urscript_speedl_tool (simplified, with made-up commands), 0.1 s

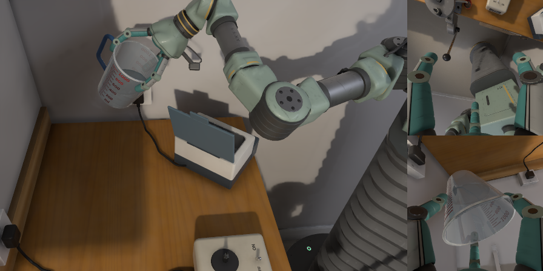R -134 472 725, -74 67 -8, -36 -49 -79, 108, tips 0 -62 147, 55 29 146, -54 29 146. L 432 283 332, 0 100 0, -80 0 60, 142, tips 0 82 147, 71 -41 147, -71 -41 147. Camera 786, 5 69 73, 100 -7 0

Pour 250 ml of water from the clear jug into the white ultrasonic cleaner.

right: speedl(in_tool([0.043, -0.139, -0.051, -0.16, -0.19, -0.32]), a=5)
right: rq_move(88)
right: set_thumb([0.000, 0.000, 0.000])
right: set_index([0.000, 0.000, 0.000])
right: set_middle([0.000, 0.000, 0.000])
left: speedl(in_tool([-0.003, 0.004, 0.000, 0.00, 0.00, 0.00]), a=5)
left: rq_move(0)
left: set_thumb([0.000, 0.000, 0.000])
left: set_index([0.000, 0.000, 0.000])
left: set_middle([0.000, 0.000, 0.000])
